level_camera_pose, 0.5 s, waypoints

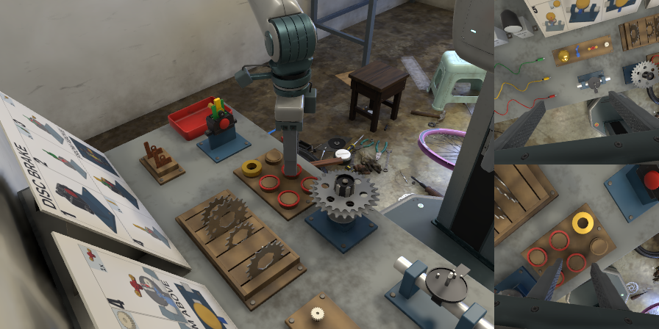R 48 540 631, 0 100 1, 15 -1 99, 57. L 254 267 236, 0 100 0, -50 0 87, 128. Base. Camera 1430, -5 66 75, 100 8 0
R512635408500600501515499599057 L563567309500600500450500587128 B500500500

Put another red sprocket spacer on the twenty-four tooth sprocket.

R512640408500600501515499599057
